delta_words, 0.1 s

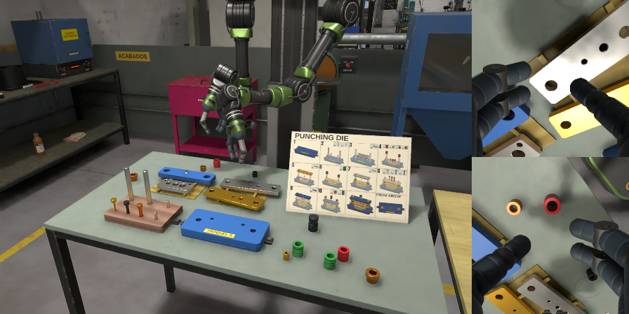R -106 487 1412, 0 100 0, 83 0 55, 33, tips 0 -26 146, 12 24 146, -12 24 146. L -6 541 1235, 0 100 1, 44 1 -90, 33, tips 0 26 146, 12 -24 147, -12 -24 147. Base. Camera 1540, -1 40 92, 100 2 0

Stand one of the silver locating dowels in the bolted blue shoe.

R right 1 open 1t500500500i500500500m500500500 L right 1 away 1 open 1t500500500i500500500m500500500 B502499500
